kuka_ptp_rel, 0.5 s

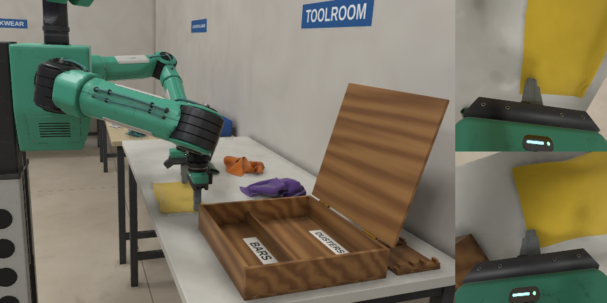R joints 79 41 -107 117 71 -73 82, 461 -155 867, 0 0 -100, 2 100 0, 0. L joints 95 29 -125 114 -100 58 -5, 470 117 868, 0 0 -100, -100 3 0, 0. Torso joints 693. Base. Camera 175 -1433 1378, 28 93 -24, 96 -28 4

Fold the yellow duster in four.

R: PTP_REL {A1 -0.36, A2 -0.08, A3 -0.09, A4 -0.47, A5 -0.27, A6 0.27, A7 -0.25}
L: PTP_REL {A1 -0.36, A2 -0.12, A3 -0.09, A4 -0.33, A5 -0.24, A6 -0.17, A7 -0.03}
